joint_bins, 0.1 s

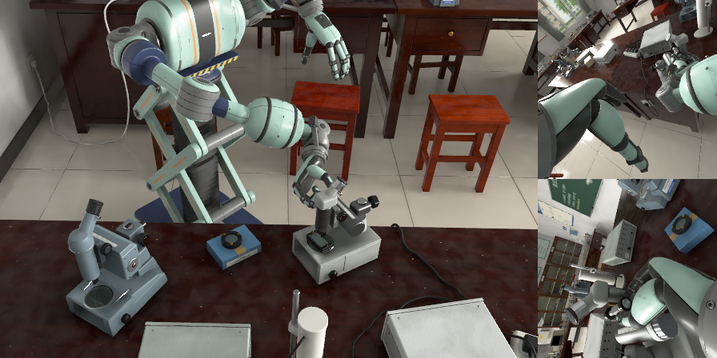R joints 92 8 -115 66 -148 97 46, 755 -173 169, 97 -25 0, -23 -88 -42, 17, tips 15 23 124, 16 67 124, 7 45 70, -10 42 61. L joints 135 30 -108 109 92 -75 78, 515 69 329, 0 0 -100, -100 0 0, 96, tips 15 12 123, 21 -106 124, 4 -106 125, -13 -107 122. Torso joints 330. Camera 1317 -900 975, -55 54 -63, 69 72 1

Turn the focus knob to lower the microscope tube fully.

128 128 128 128 128 128 128 38 124 130 128 132 126 128 128 128 128 128 128 128 128 128 128 128 128 128 128 255 128 128 128 128 128 128 128 128 128 128 128 128 128
